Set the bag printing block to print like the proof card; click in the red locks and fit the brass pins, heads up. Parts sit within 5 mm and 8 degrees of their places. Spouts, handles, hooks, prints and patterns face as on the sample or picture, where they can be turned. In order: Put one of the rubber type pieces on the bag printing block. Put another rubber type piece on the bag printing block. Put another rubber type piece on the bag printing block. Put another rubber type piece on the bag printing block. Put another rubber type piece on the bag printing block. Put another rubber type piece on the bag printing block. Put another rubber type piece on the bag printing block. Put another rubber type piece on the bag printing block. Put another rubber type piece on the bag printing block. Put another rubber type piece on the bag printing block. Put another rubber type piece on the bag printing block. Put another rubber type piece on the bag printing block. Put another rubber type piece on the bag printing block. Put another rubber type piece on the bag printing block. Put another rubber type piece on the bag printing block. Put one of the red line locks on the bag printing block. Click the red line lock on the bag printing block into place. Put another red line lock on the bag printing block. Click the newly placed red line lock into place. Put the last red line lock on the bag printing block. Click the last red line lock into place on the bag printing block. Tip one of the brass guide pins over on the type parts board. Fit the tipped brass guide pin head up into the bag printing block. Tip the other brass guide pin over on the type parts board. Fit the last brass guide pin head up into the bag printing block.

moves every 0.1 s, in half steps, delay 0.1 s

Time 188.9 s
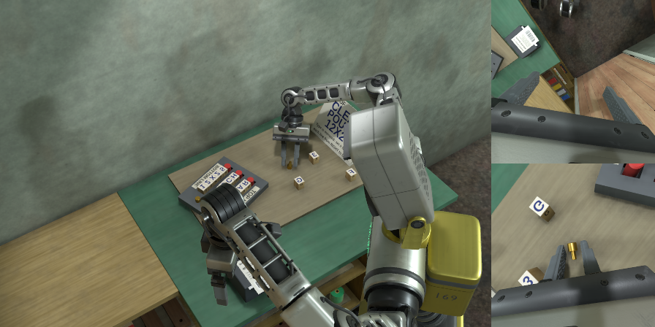C548 R522858573494589455401501515026e587784576 L484754408500600500478500403110e529727359

R497498501591500487500
R499500502591500487500
R499502502591500487500
R499502502589500488500
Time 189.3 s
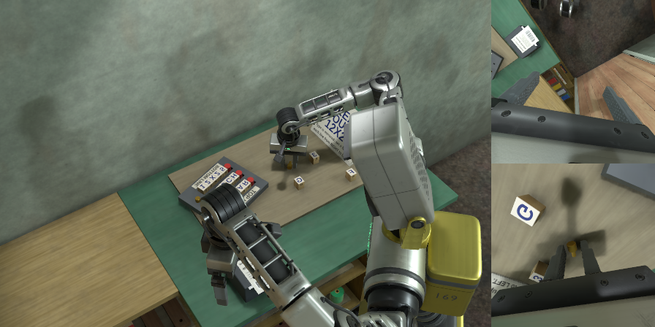C548 R521857573504598519401501515026e589783576 L484754408500600500478500403110e529727359

R497500501575500491500
R498498499552500495500
R500498500529500497500
hold
